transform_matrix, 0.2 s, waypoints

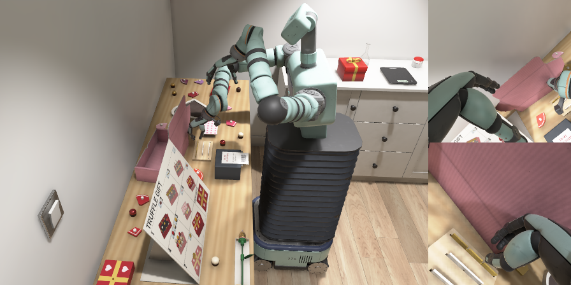R 514 88 882, -1 0 -100, 100 1 -1, 16, tips 13 25 105, 20 54 106, 5 53 105. L 399 203 1233, 0 0 -100, -100 0 0, 81, tips 13 10 103, 18 -89 104, 3 -90 105. Base. Camera 367 1414 1874, 4 -79 -61, -100 -5 0
right matrix: -0.006 1.000 -0.007 0.514 1.000 0.006 -0.005 0.088 -0.005 -0.008 -1.000 0.882; gripper: 0.016; thumb: 0.013 0.025 0.105; index: 0.020 0.054 0.106; middle: 0.005 0.053 0.105
left matrix: -0.002 -1.000 0.001 0.399 -1.000 0.002 -0.003 0.203 0.003 -0.001 -1.000 1.233; gripper: 0.081; thumb: 0.013 0.010 0.103; index: 0.018 -0.089 0.104; middle: 0.003 -0.090 0.105
base: 0.000 0.000 0.000

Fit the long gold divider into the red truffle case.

right matrix: -0.009 1.000 0.000 0.520 1.000 0.009 0.002 0.091 0.002 0.000 -1.000 0.858; index: 0.020 0.054 0.105; middle: 0.005 0.054 0.106
left matrix: -0.002 -1.000 0.002 0.399 -1.000 0.002 -0.005 0.203 0.005 -0.002 -1.000 1.233
